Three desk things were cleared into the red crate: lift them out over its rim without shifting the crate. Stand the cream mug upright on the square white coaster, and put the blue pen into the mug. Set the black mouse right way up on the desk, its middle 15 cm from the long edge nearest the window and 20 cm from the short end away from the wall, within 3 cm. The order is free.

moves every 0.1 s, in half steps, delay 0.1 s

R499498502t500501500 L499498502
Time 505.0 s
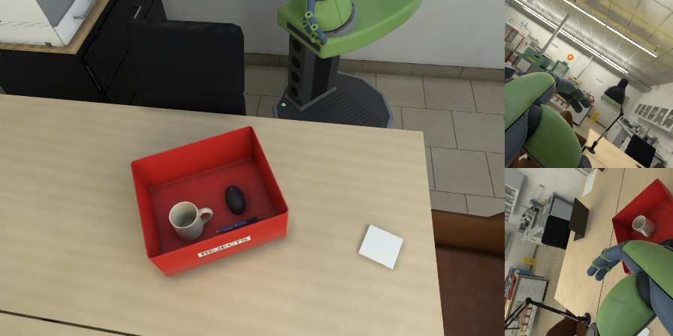C557 R545611407542512410416544467118t515472641i523610644m506610644e512570552 L678651475423517438448540575118t515527641i523390644m506390644e695575575

R488508497502502501500i500499500
R474522489505506503500t500512504i500490501m500494500
R450542478512512507500t500502501i500496500m500496500
R430560467518518511500
R415574461522524512500
R408580457524526513500
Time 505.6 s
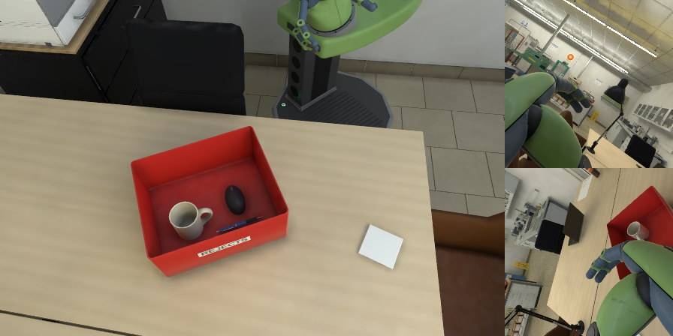C557 R539616404537518409414543473113t515477643i523605644m506606644e514569548 L679651476423517438448540575118t515527641i523390644m506390644e695575575

R406584456525526513500i500501500
R406584456525526513500
R407584454525526515500
R407584454525528515500
R407584454527528515500
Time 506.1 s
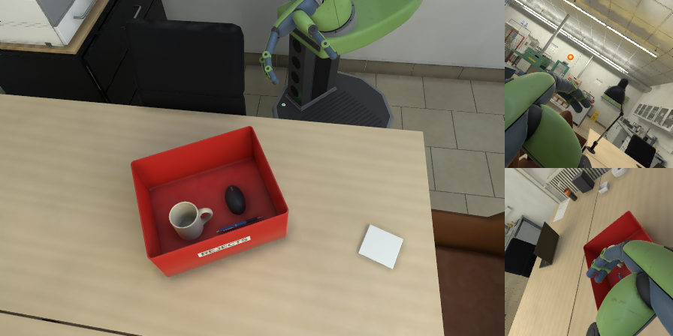C557 R520634395518536408407537496116t515475642i523606644m506606644e517564531 L679651475423517438448540575118t515527641i523390644m506390644e695575575

R405584454527528515500
R407584454527528515500
R407584452525528515500
R407584452525528515500
R407586452525528515500
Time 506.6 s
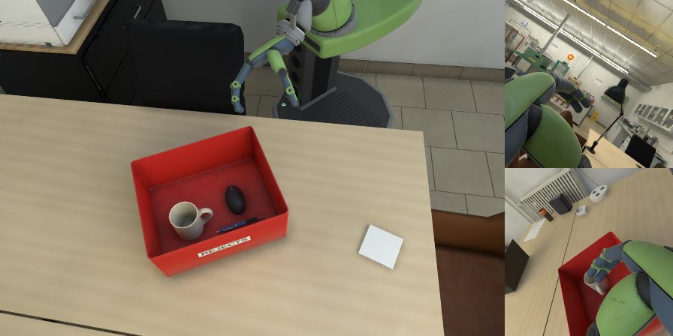C557 R500652386497553415405526519116t515475642i523606644m506606644e519564506 L679651475423517438448540575118t515527641i523390644m506390644e695575575

R407586452527528515500
R405586452527528515500
R405584452525528515500
R405584452525526515500
R407584452525526515500
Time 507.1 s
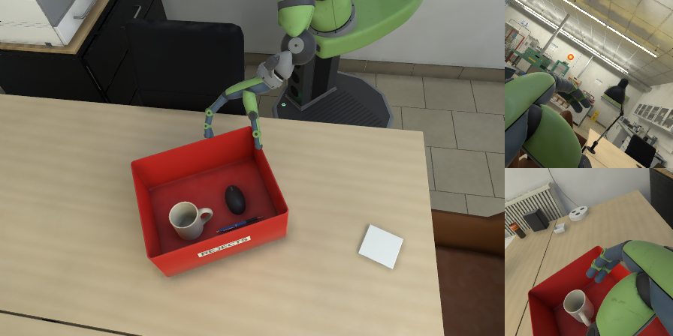C557 R480670376476566429409511540116t515475642i523606644m506606644e519572480 L678651475423518438448540575118t515527641i523390644m506390644e695575575

R408586450525526515500
R408586450523526514500
R409584453523526514500
R418574459520522511500
R435560466516518509500
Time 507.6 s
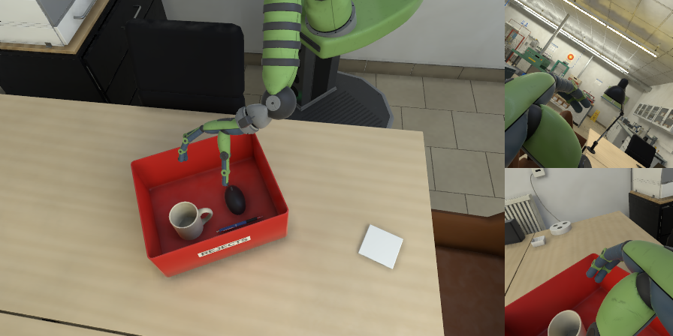C557 R461688367458573447418494556116t515475642i523606644m506606644e518589455 L678651475423518438448540575118t515527641i523390644m506390644e695575575

R456540478511512507500
R478520490
hold
hold
hold
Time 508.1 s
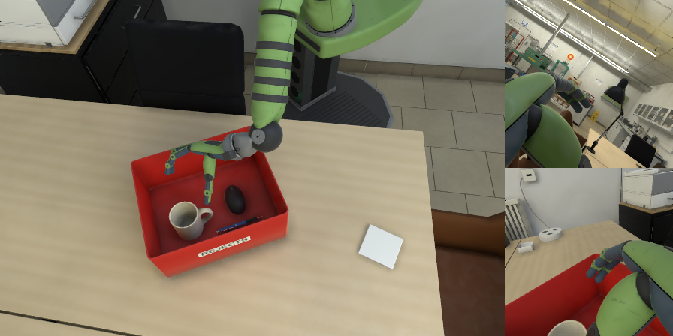C557 R451697363450575457423485562116t515475642i523606644m506606644e517602444 L678651475423518438448540576118t515527641i523390644m506390644e695575575

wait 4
R501494504
hold
hold
hold
R499500502
R495516495
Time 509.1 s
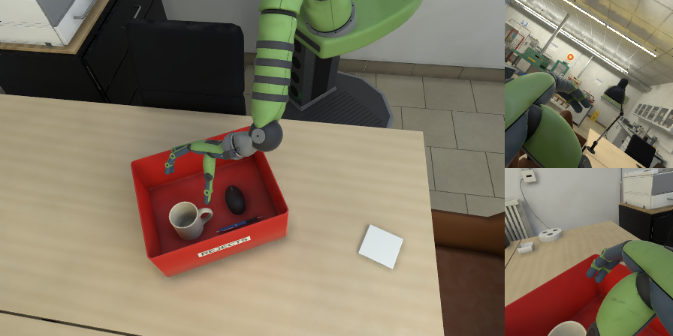C557 R451696363450575457423485562116t515475642i523606644m506606644e517601445 L678651475423518438448540576118t515527641i523390644m506390644e695575575

R491538487
R484566475
R480584468
R479598461
R479600461
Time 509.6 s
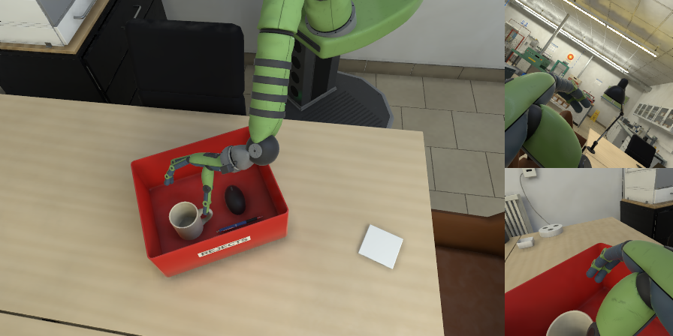C557 R449707359450575457423485562116t515475642i523606644m506606644e516609440 L678651475423518438448540576118t515527641i523390644m506390644e695575575

R480594466
R481582472
R485564477
R490548485
R494528490
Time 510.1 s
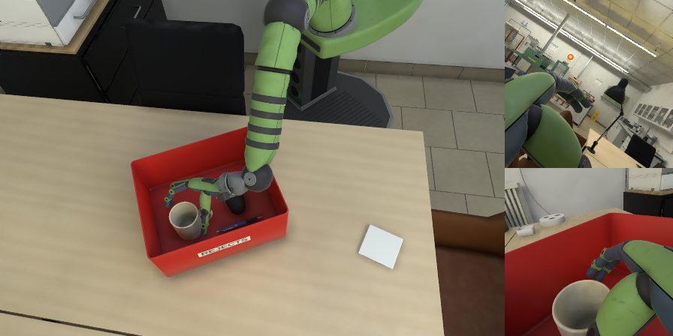C557 R445724352450575457423485563116t515475642i523606644m506606644e515627432 L678651475423518438448540576118t515527641i523390644m506390644e695575575

hold
hold
Rt500504501i500498500m500497500
Rt500507501i500495500m500495500
Rm500495500
Rt500504500i500495500m500495500
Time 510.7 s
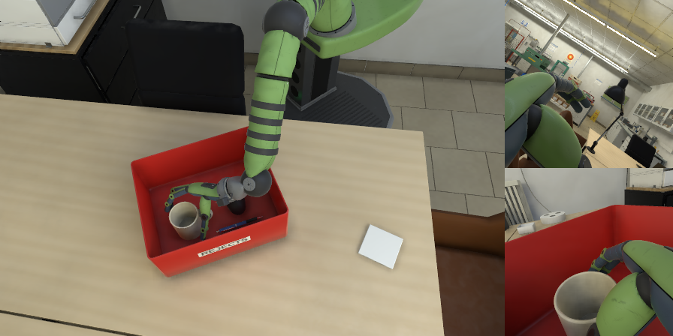C557 R444727351450575457423485562109t515479643i523604644m506604644e514631430 L678651475423518438448540576118t515527641i523390644m506390644e695575575

Rt500503500i500495500m500495500
Rt500503502i500495500m500495500
Rt500503501i500495500m500495500
Rt500502501i500495500m500495500
Rt500500501i500495500m500495500
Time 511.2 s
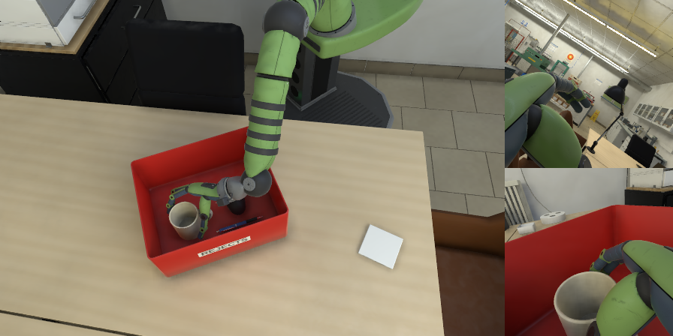C557 R444727351450575457423485562094t515486645i523596644m506595644e515631430 L678651475423518438448540576118t515527641i523390644m506390644e695575575

Rt500503499i500495500m500495500
Rt500505498i500495500m500495500
Rt500503500i500495500m500499500
Rt500501501i500499500
Rt500514504i499492499m500495499
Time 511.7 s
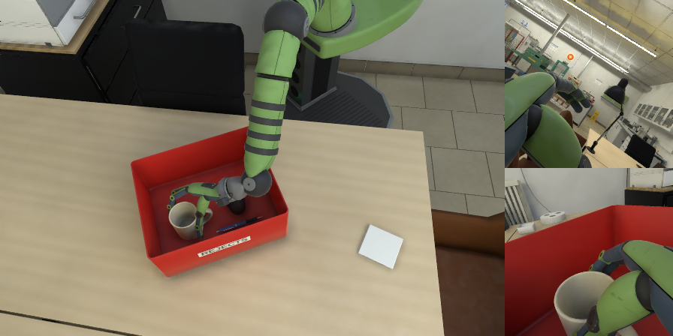C557 R444727351450575457423485562089t515486644i523590644m506591644e515631430 L678651475423518438448540576118t515527641i523390644m506390644e695575575

Rt500527505i499483498m500490498
Rt501538505i498475496m500486497
Rm500485498
Rt502533504
Ri498474496m500484497
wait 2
R499474504500498500500
R501450504500496500500
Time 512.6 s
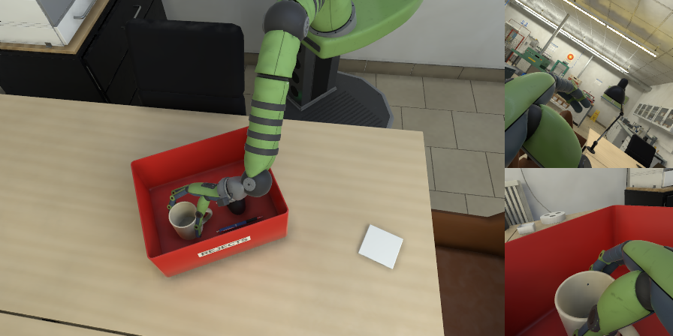C557 R444727351450575457423485562082t514493646i523589644m506591644e515631430 L678651475423518438448540576118t515527641i523390644m506390644e695575575

R505410503500492500500
R514384502500486500500
R529364500500482500500
R546362500500478500500
R566372499500476500500
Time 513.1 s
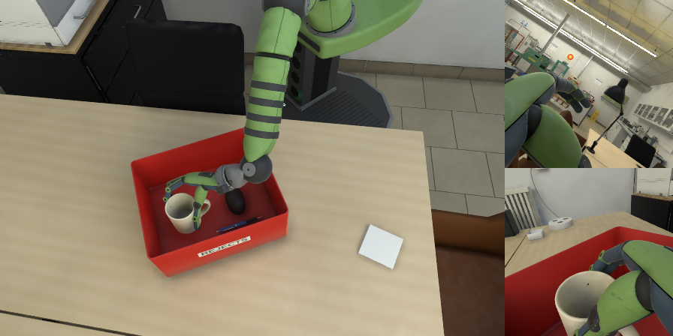C557 R446712351453575454419485557082t514493646i523590644m506591644e515618435 L678651475423518438448540576118t515527641i523390644m506390644e695575575

R586384496500474500500
R603400494500474500500
R616414492500474500500t503531504m500484498
R626432492501474498500
R631444492500476500500
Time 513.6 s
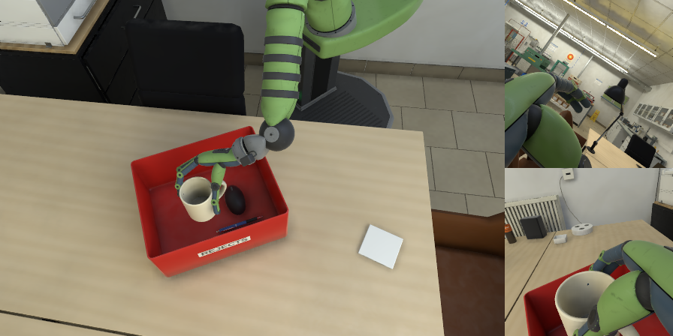C557 R463690349462575446411485543082t514493646i523590644m506591644e520598446 L678651475423518438448540576118t515527641i523390644m506390644e695575575

R635456491500476500500
R639466490500478500500
R642474488500478500500
R642482488501480498500
R642486488500480500500
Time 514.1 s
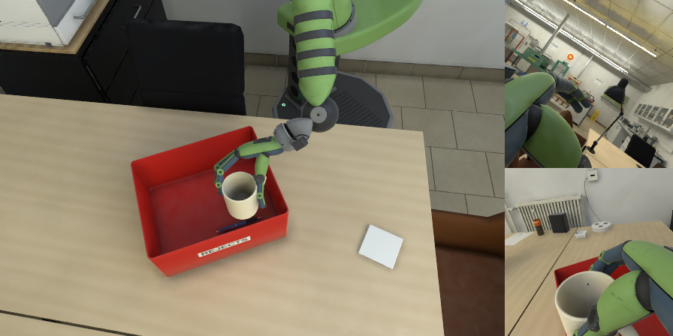C557 R490682346471575441405485528082t515493646i523589644m506591644e527590451 L678651475423518438448540576118t515527641i523390644m506390644e695575575

R642490488500480500500
R642494488500480500500e534502490
R642498488500480500500
R644504489501480498500
R644508489500480500500
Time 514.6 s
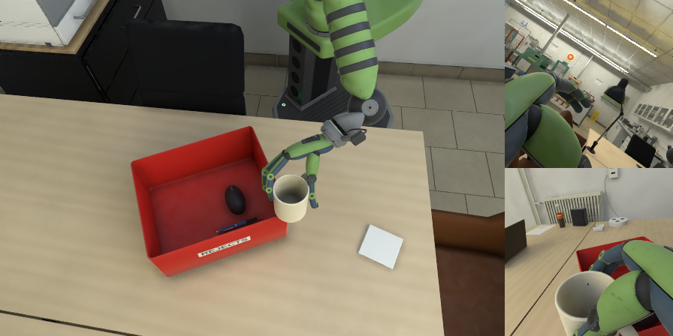C557 R519680343479575437402485514082t515493646i523589644m506591644e534589450 L678651475423518438448540576118t515527641i523390644m506390644e695575575

R642514488500480500500
R639520490500478500500
R636530489500476500500
R634538488499476498500
R629550489498476499500t502530503
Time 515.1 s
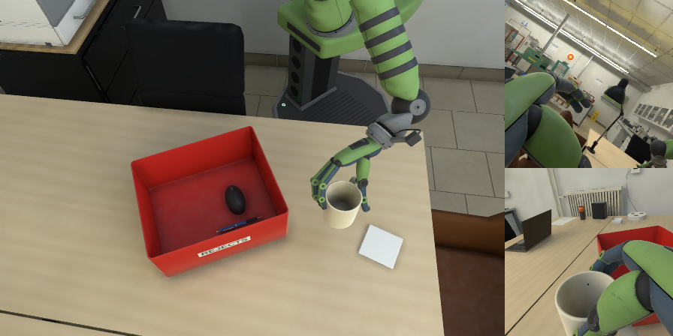C557 R548684340489576435401485500082t515493646i523589644m506591644e543593446 L678651475423518438448540576118t515527641i523390644m506390644e695575575

R623564489499474498500
R610584492500474500500
R595598492500474500500
R572612494500474500500t502530505
R552618497500476500500
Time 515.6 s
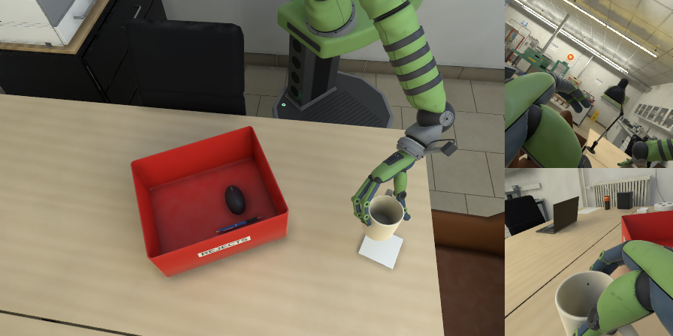C557 R572698338500575434403485483084t515491644i523590644m506591644e553601439 L679651475423518438448540575118t515527641i523390644m506390644e695575575

R531606500500480500500
R516586502500486500500
R506550502
R501524504
hold
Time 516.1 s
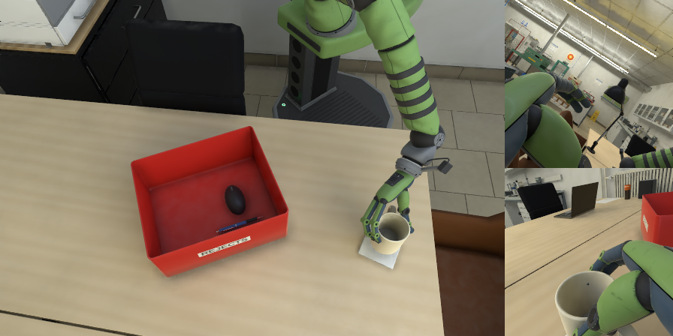C557 R580718337508575435406485471083t515492645i523590644m506591644e559613433 L678651475423518438448540576118t515527641i523390644m506390644e695575575

hold
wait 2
R499496502
R499498502
R499512502e496516491
R499530502e499526487
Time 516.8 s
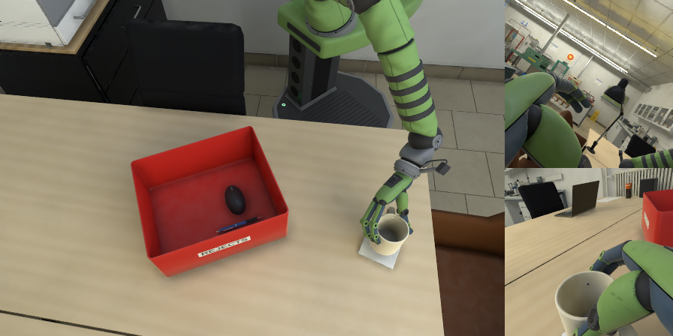C557 R580720337509575435406485471083t515492645i523590644m506591644e559613432 L678651475423518438448540576118t515527641i523390644m506390644e695575575

R499538502
R499536502
R499522502
hold
R499500502
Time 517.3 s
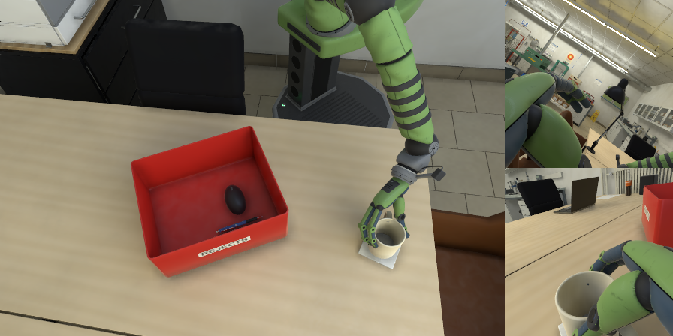C557 R580726337509575435406485471083t515492645i523590644m506591644e559618430 L679651475423518438448540576118t515527641i523390644m506390644e695575575

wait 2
R499500502t501514503i499486499m500492499
Rt499500500i499500500m500499500
Rt500499501i500501500m500501500
Rt501505500i500502500m500502500
Rt500500499i500502500m500502500
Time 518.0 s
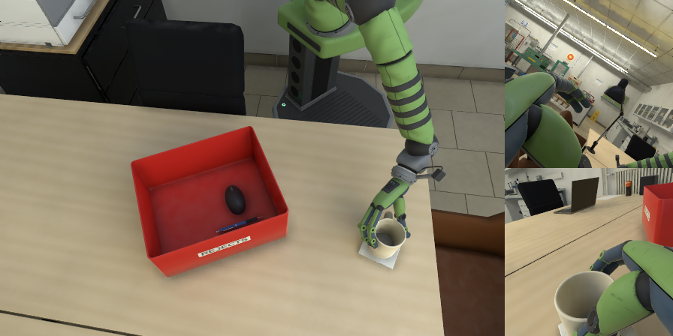C557 R580727337508575435406485471087t515490645i523591644m506592644e559619430 L679651475423517438448540576118t515527641i523390644m506390644e695575575

Rt500500499i500503500m500503500
Rt500489499i500510500m500510500
Rt500488498i499513499m500512499
Rt499485496i500508499m500507499
Rt500495499i500501500
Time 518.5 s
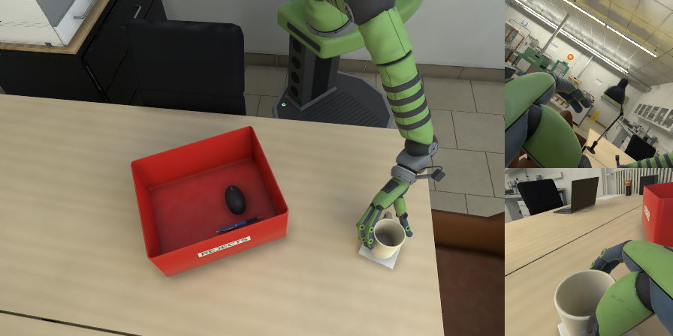C557 R580727337508575435406485471105t515482644i523602644m506603644e559619430 L679651475423517438448540576118t515527641i523390644m506390644e695575575

Rt500500501m500498500
hold
Rt500501500
hold
hold
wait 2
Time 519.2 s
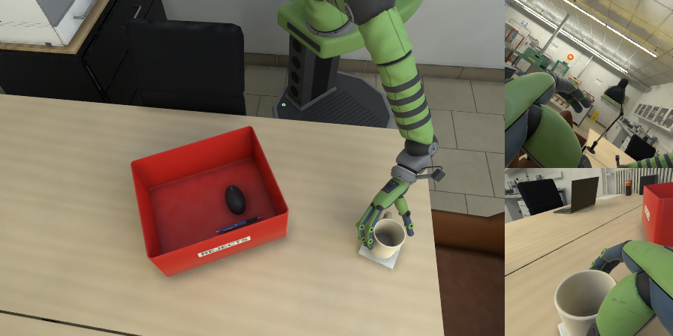C557 R580727337509575435406485471110t515478643i523603644m506603644e559619430 L679651475423517438448540576118t515527641i523390644m506390644e695575575

hold
R499474510
R497446520
R496408532
R495382540
R494366544
R489362543504500499500t500503500i500497500m500497500
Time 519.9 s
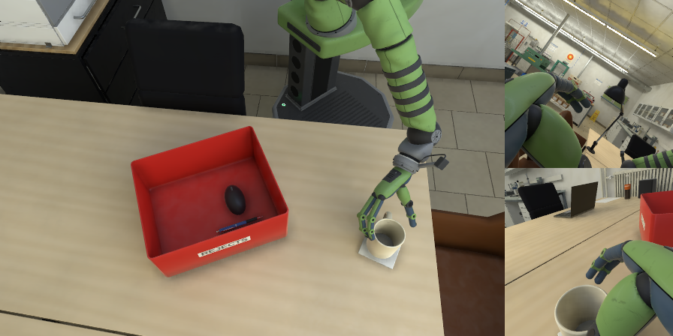C557 R579716341509575435406485471110t515478643i523603644m506603644e557609434 L678651475423517438448540576118t515527641i523390644m506390644e695575575

R458386542510500501500t500507502i500492500m500492500
R421414539516502500500t500509502i500488500m500488500
R387452542520502501500t500508502i499500500m501500500
R368474543520502501500t500509502i499496500m500499500
R361488546520502501500t500495498i500497500m500497500
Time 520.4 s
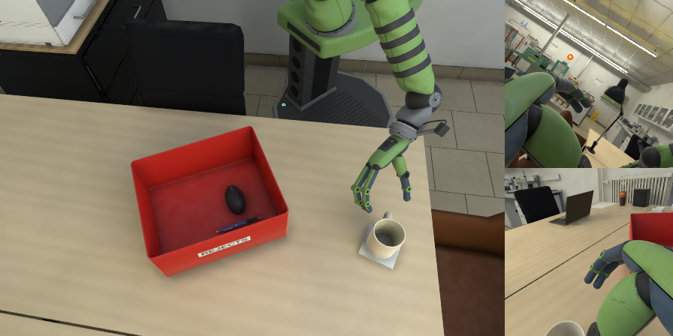C557 R572696348508579439405487470093t515486645i523594644m506594644e546591447 L679651475423517438448540576118t515527641i523390644m506390644e695575575

R360494545520502501500t500496500i501496500m500495500
R360494545520502501500t500500499i501497500m500496500
R359496547520502501500t500510502i500496500m500498500
R359496547520502501500t500522504i499487499m500494499
R361496548520502501500t500503498i499500500m500499500
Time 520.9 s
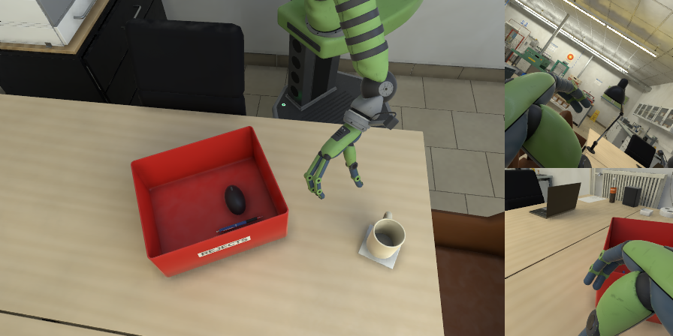C557 R542694358507587451405490470087t515488645i523590644m506591644e533583456 L679651475423517438448540576118t515527641i523390644m506390644e695575575

R361496548520502501500t500506500i500496500m500496500
R361496546518502501500t500492496i501507501m500502501
R359496547518502501500i501504500m500502500
R360496545518502501500i500505500
R359496547520502501500t500498499
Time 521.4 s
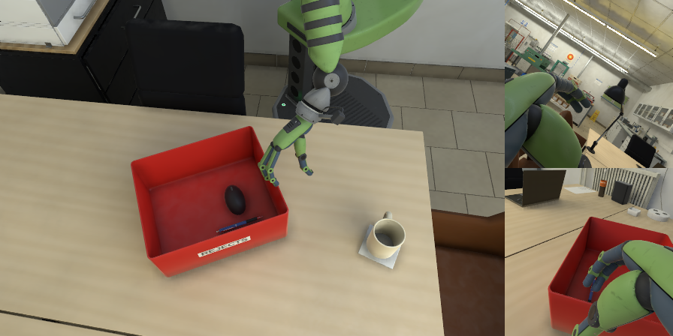C557 R514694368506593463405494470080t515493644i523589644m506589644e524579465 L678651475423517438448540576118t515527641i523390644m506390644e695575575

R360496545520502501500
R361506546520502501500
R366522543522502502500
R386554538525502500500
R410580528525502500500e469546452
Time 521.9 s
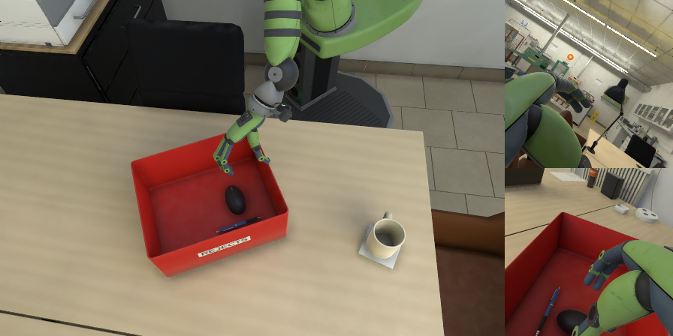C557 R487695377505597477405498470084t515491643i523590644m506590644e517578469 L678651475423517438448540576118t515527641i523390644m506390644e695575575

R443588518520502501500
R468580510514500502500
R488550505
R497526503
hold
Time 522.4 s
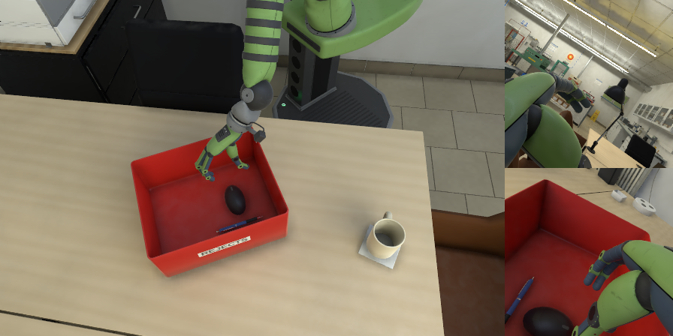C557 R475710381504599490404501471084t515491643i523590644m506590644e513586460 L678651475423518438448540576118t515527641i523390644m506390644e695575575

hold
hold
R502514494500502500500
R506534487
R508564477
